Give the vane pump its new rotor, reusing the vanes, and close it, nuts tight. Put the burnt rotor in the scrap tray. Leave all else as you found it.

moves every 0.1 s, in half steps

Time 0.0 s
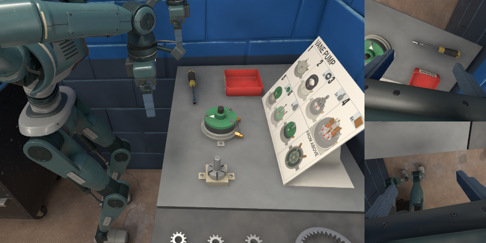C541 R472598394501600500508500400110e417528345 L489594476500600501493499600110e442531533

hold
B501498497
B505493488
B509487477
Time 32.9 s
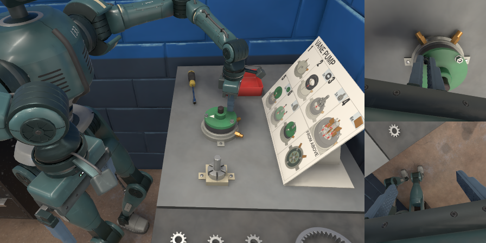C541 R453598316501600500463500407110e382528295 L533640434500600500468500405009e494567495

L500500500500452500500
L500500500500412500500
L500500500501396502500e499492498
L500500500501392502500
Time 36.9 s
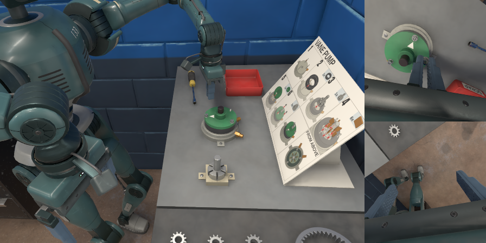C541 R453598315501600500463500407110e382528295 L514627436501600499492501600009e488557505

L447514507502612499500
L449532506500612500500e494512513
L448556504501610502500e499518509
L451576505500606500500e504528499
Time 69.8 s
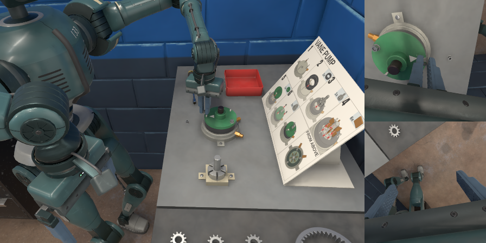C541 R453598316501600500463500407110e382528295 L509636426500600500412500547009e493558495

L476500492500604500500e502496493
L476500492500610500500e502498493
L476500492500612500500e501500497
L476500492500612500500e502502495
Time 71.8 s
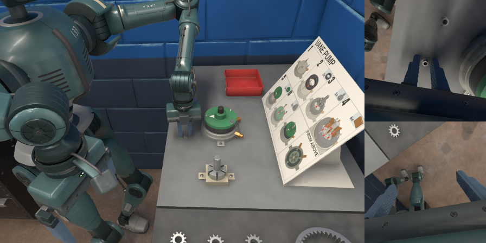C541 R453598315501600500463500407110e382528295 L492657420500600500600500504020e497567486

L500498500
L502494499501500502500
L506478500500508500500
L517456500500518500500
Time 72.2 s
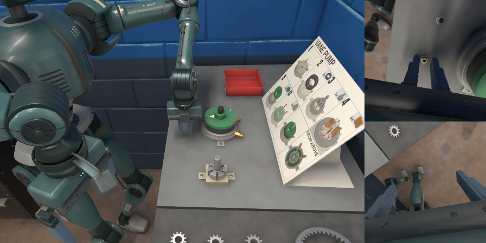C541 R453598315501600500463500407110e382527295 L493653420500600500600500500020e497566487

L533430498500538500500
L550412497500560500500
L565412497500580500500
L575422496500594500500e494472502
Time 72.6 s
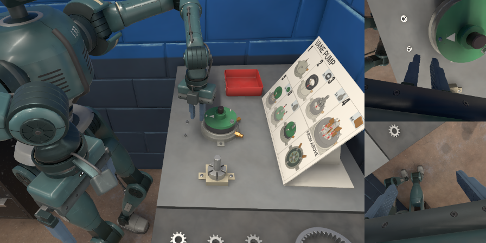C541 R453598315501600500463500407110e382527295 L505635419500600500588500452020e495559490

L580446496500600500500e499482492
L581472494499602498500e505498483
L581490494499600498500e509510478
L577498495499596498500e510516475
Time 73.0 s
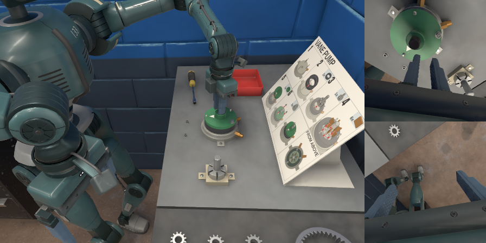C541 R453598315501600499463500407110e382527295 L523629418499600500531500405020e496557487

L563512498499580498500e509518478
L544526497499558498500e508518480
L527532499501534497500
L513534500501514497500
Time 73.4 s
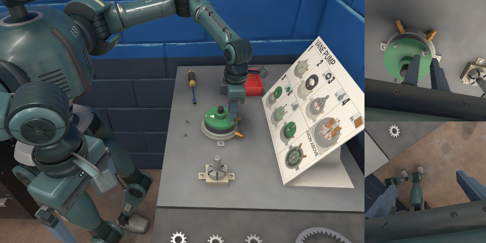C541 R453598315501600500463500407110e382527295 L532634418499600501493501400020e498561482

L504526501499504498500
L500512500
hold
hold
L500500500
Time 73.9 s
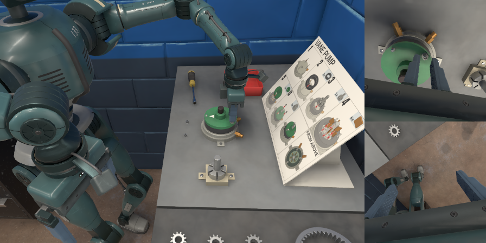C541 R453598315501600500463500407110e382527295 L532637418500600500493500400020e498563482

L500504500
L500510500
L502512499
L502512499500502500500
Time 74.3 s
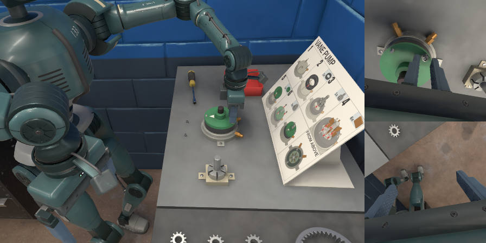C541 R453598315501600500463500407110e382527295 L532638418500600500493500400020e498564482

L500514500
L500514500
L500510500
hold
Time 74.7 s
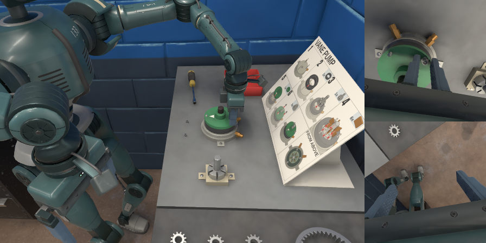C541 R453598315501600500463500407110e382527295 L532641418500600500492500400020e498565482

hold
L500500500500500500480
hold
hold
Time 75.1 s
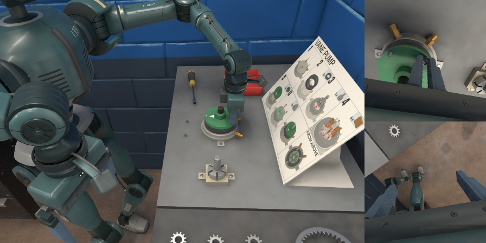C541 R453598315501600500463500407110e382527295 L532641418500600500492500400010e498565482

hold
hold
hold
L500498500500454500500
L500498500500408500500e499492498
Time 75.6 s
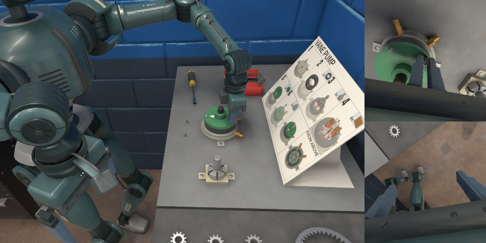C541 R453598315501600500463500407110e382527295 L532641418500600500516500401009e498565482

L500498500501394502500
L500498500501394502500e501494496
L500498500500392500500
L500498500500392500500e499490498
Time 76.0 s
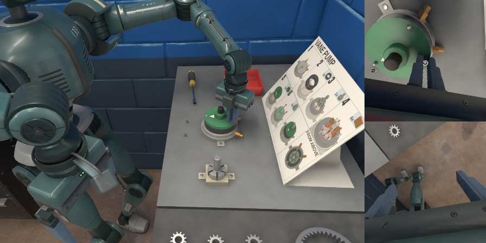C541 R453598315501600500463500407110e382528295 L532641418500600500583500444009e498564481

L500498500498392501500
L500498500499392503500e499490498
L500498500501392502500
L500500500501392502500
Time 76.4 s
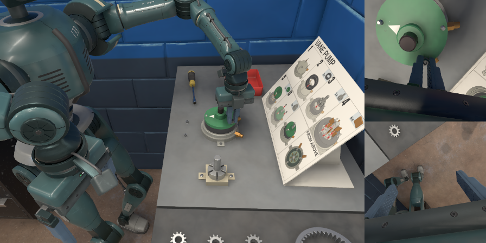C541 R453598316501600500463500407110e382527295 L532641418500600500597500523009e498562480

L500500500500394500500e501494496
L500500500500392500500
L500500500501392502500e499488496
L500500500499394503500
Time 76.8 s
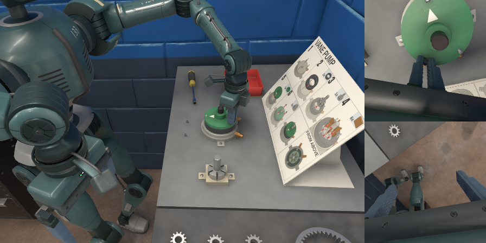C541 R453598315501600500463500407110e382527295 L532641418500600500550500587009e498560480

L499500498500394500500
L499500498500392500500e499490496
L499500498499392503500
L499500498499392503500e498486494
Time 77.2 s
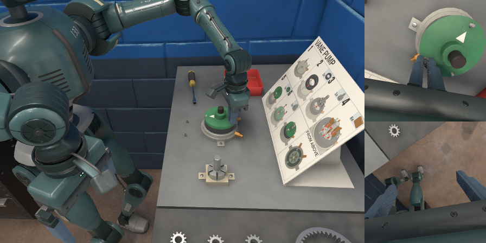C541 R453598316501600500463500407110e382528295 L532641418500600500470500595009e498559479

L500500500500392500500
L499500498500394500500
L499500498501394502500
L499500498499392503500e501504502
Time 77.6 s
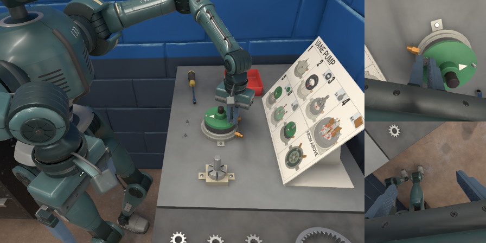C541 R453598316501600500463500407110e382528295 L532641418500600500410500543009e498557478

L499500498498392501500
L500500500500400500500
L499500498500438500500
L499500498500478500500
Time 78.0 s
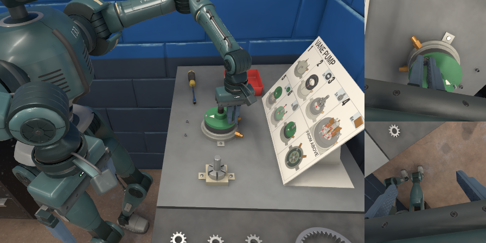C541 R453598316501600499463500407110e382528295 L532641418500600500401500486009e498557478

hold
hold
L499500498500502500510
L499500498500502500508
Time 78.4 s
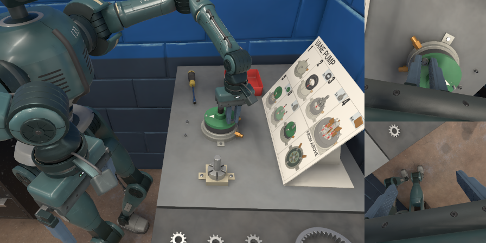C541 R453598315501600500463500407110e382528295 L532641418500600500401500486019e498557478

hold
L501500502
L501500502500508500500
L501500502500548500500
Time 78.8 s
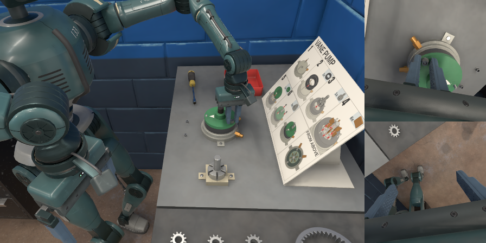C541 R453598315501600500463500407110e382528295 L532641418500600500400500494017e498557478

L500500500500592500500e499504504
L500500500500610500500
L500498500499614498500
L501500502499614498500e501512508
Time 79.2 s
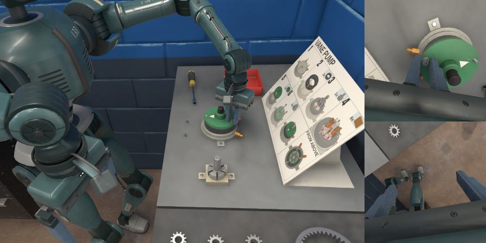C541 R453598315501600500463500407110e382528295 L532641418500600500428500569017e498559479

L500500500500614500500
L501500497500614500500e500504500
L500500500499614498500
L500500500499614498500
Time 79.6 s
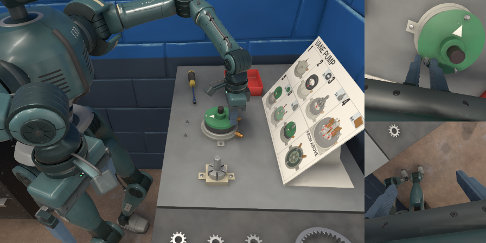C541 R453598315501600500463500407110e382528295 L532641418500600499507501600017e498561480

L498500501502614499500e501508502
L500500500502614499500
L502500499499614498500e501506502
L501502502499614498500
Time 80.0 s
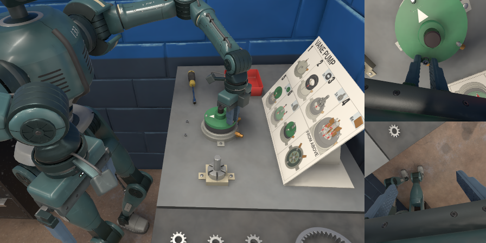C541 R453598315501600500463500407110e382527295 L532641418500600500581500559017e498563481

L500500500500614500500
L500500500500614500500e500502500
L500500500499614498500
L499498498499616498500
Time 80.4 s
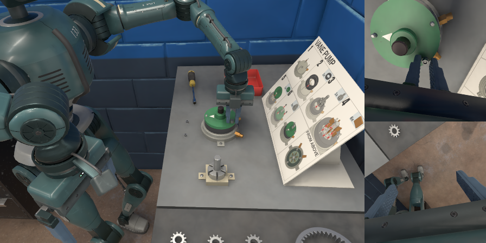C541 R453598315501600500463500407110e382528295 L532641418500600500597500476017e498564481

L500500500500614500500e500504500
L501500502501614497500
L500500500499614498500
L498500501500614500500e500502500
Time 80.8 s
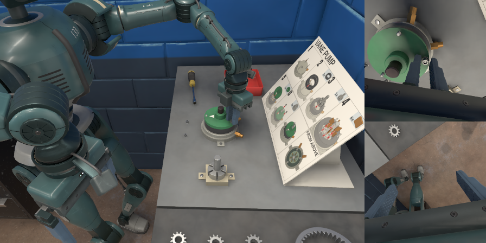C541 R453598315501600500463500407110e382528295 L532641418499600500544500410017e498566482

L500500500499614498500
L502500499499614498500
L500500500499606498483e501506502
L500500500500566500500
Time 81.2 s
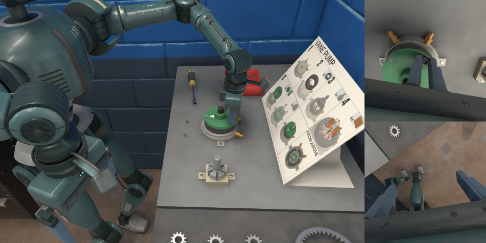C541 R453598315501600499463500407110e382527295 L532641418500600500466500406010e498566482

L500500500500524500500
hold
L500500500500490500500
L500500500500450500500
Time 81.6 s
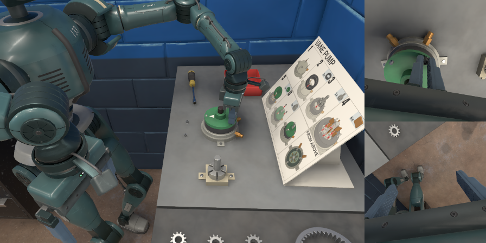C541 R453598316501600500463500407110e382527295 L532641418500600500469500405009e498567482

L500500500500408500500e499492498
L500500500500390500500
L500500500501386502500
L500500500501386502500e501492496
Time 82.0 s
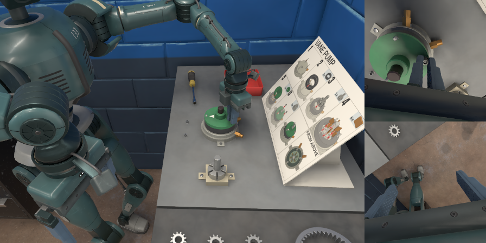C541 R453598315501600500463500407110e382528295 L532641418500600500550500413009e498566482

L500500500501386502500
L500500500500386500500
L500500500500386500500e500496500
L500500500501386502500
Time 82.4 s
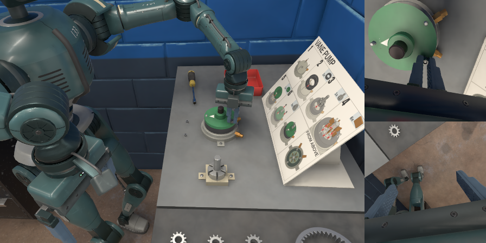C541 R453598316501600500463500407110e382527295 L532641418500600500598500482009e498564481

L500500500499386503500e501492496
L500500500498386501500
L500500500500386500500
L500500500501386502500e500488494
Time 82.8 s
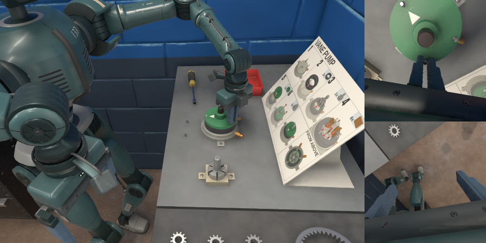C541 R453598316501600500463500407110e382528295 L532641418500600500577500564009e498563481

L500500500501386502500
L500500500501386502500
L500500500499386503500e499492498
L499500498498386501500
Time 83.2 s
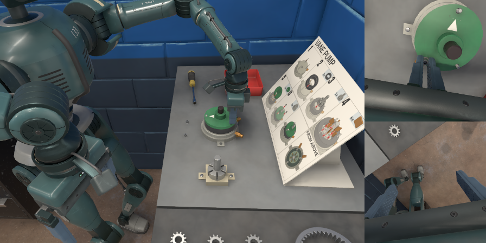C541 R453598316501600500463500407110e382528295 L532641418500600500501500600009e498561480

L499500498500386500500
L499500498501386502500e500492494
L499500498499386503500
L499500498500384500500e499488496
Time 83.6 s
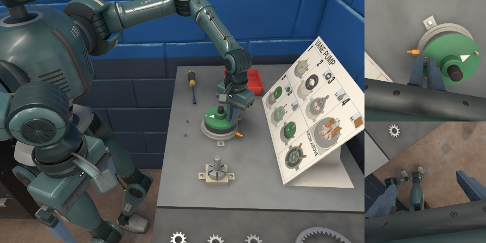C541 R453598316501600500463500407110e382528295 L532641418500600500424500565009e498559479

L499500498500386500500
L499500498500386500500e498486494
L499500498498394501500
L499500498498434501500
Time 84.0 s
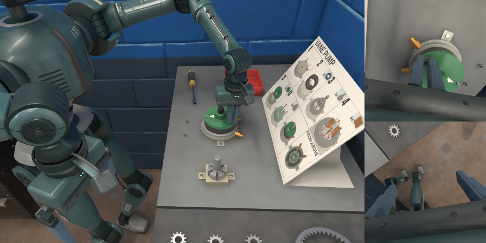C541 R453598316501600500463500407110e382528295 L532641418500600500400500491009e498557478

hold
L499500498500496500500
hold
hold
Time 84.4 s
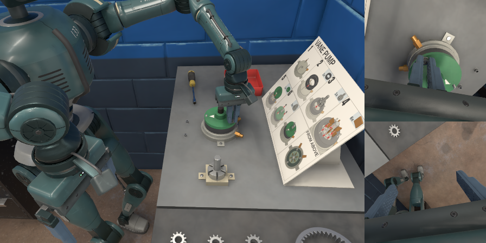C541 R453598316501600500463500407110e382528295 L532641418500600500401500486009e498557478

L499500498500502500510
L499500498500502500508
hold
hold
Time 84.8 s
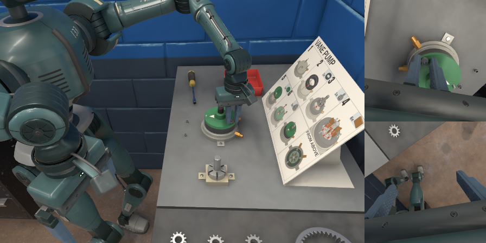C541 R453598315501600500463500407110e382528295 L532641418500600500401500486017e498557478

L501500502500508500500
L501500502500548500500e501504502
L500500500500592500500
L500500500500610500500e500510506
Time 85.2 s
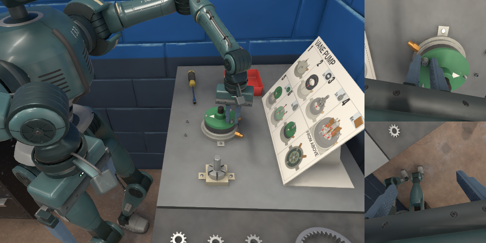C541 R453598315501600500463500407110e382528295 L532641418500600500405500533017e498558479

L501500502499614498500
L500500500499614498500e500508506
L500502500500614500500
L502500499500616500500e501508502
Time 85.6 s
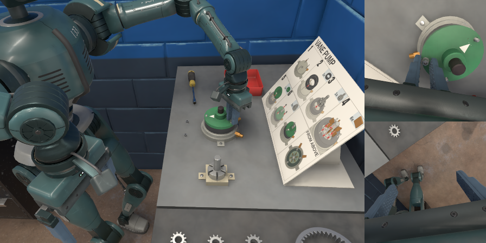C541 R453598315501600500463500407110e382528295 L532641418500600500464500593017e498560480

L500500500500614500500
L500500500499614498500e501506502
L500500500499614498500
L500500500499614498500
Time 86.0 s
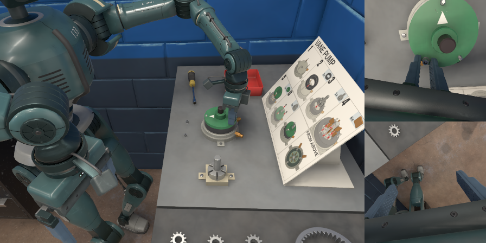C541 R453598315501600500463500407110e382528295 L532641418500600500549500587017e498562481

L500500500499614498500e501506502
L500500500502614499500
L500500500502614499500
L500502500499614498500e501506502
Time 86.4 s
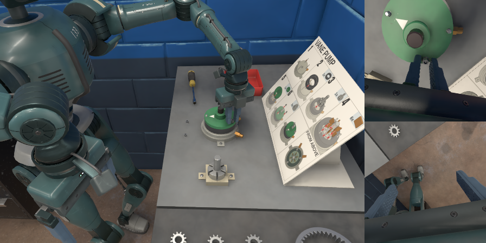C541 R453598315501600500463500407110e382528295 L532641418500600500598500519017e498564481

L501500502499614498500
L500498500499614498500
L500500500500614500500e500502500
L500502500500614500500
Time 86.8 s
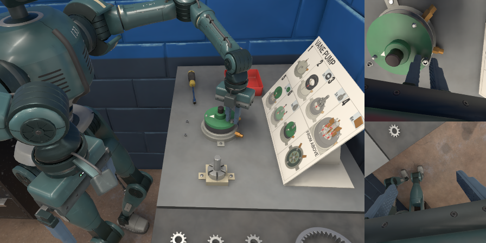C541 R453598316501600500463500407110e382528295 L532641418499600500578500437017e498565482

L499500498499614498500
L500500500499614498500e500502500
L501500502499614498500
L500500500499614498500
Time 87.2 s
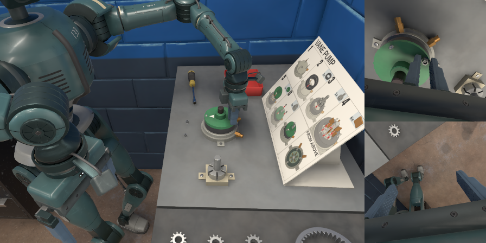C541 R453598315501600500463500407110e382528295 L532641418500600500502500400017e498566482

L500500500499608498483e501504502
L500500500500566500500
L500500500500522500500
hold
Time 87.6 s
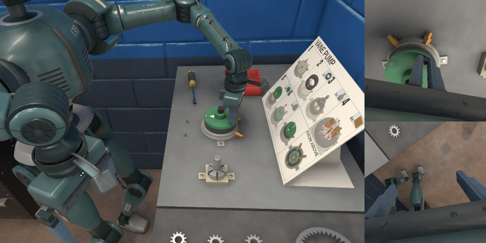C541 R453598316501600500463500407110e382527295 L532640418500600500462500407010e498566482

L500502500500492500500
L500502500500450500500
L500502500500408500500e499494498
L500502500501390502500
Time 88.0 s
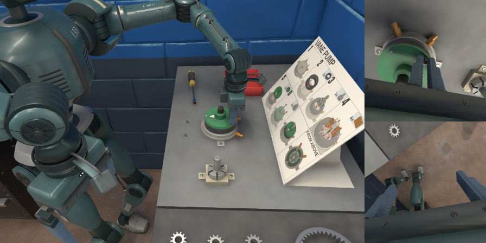C541 R453598316501600500463500407110e382528295 L532640418500600500508500400009e498566482

L500502500501386502500
L499502498501384502500e499492498
L499502498500386500500
L499502498500386500500
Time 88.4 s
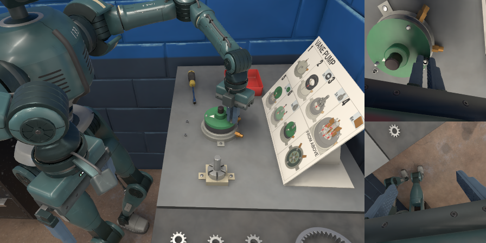C541 R453598316501600500463500407110e382528295 L532640418500600500582500442009e498565481

L499502498499386503500e499492498
L499502498499386503500
L499502498501386502500
L499502498500386500500
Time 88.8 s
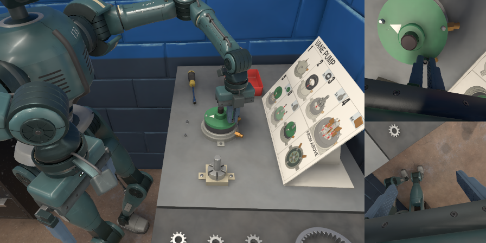C541 R453598316501600500463500407110e382528295 L532640418500600500597500526009e498564481

L499502498500386500500e499490498
L499502498499386503500
L499502498499386503500
L499502498501386502500e499490496
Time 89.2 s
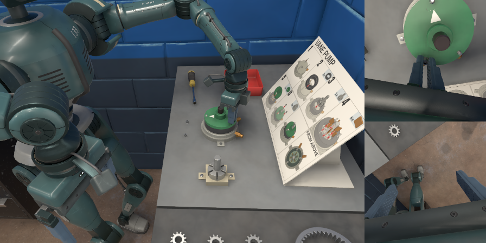C541 R453598316501600499463500407110e382528295 L532640418500600500543500590009e498562481

L500502500501386502500
L500502500498386501500
L500502500498386501500e499490498
L500502500501386502500
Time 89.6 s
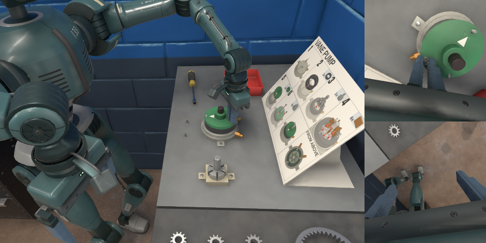C541 R453598316501600499463500407110e382528295 L532640418500600500458500591009e498560480

L500502500501386502500
L500502500500386500500e499490496
L500502500500386500500
L500502500501386502500
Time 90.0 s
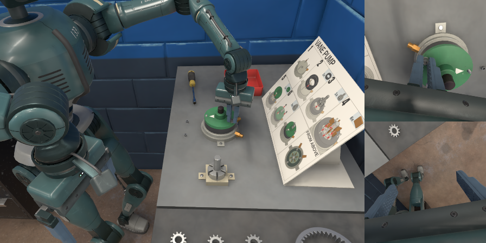C541 R453598315501600500463500407110e382528295 L532640418500600500404500527009e498558479

L500502500501394502500e499488492
L500502500500434500500
L500502500500476500500
hold
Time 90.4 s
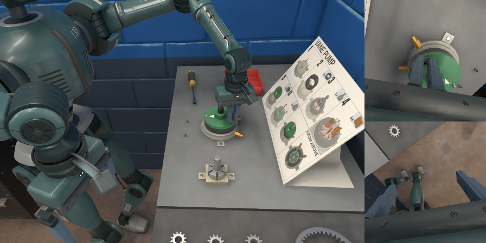C541 R453598315501600500463500407110e382528295 L532640418500600500401500486009e498556478

hold
L500502500500502500510
L500502500500502500508
hold
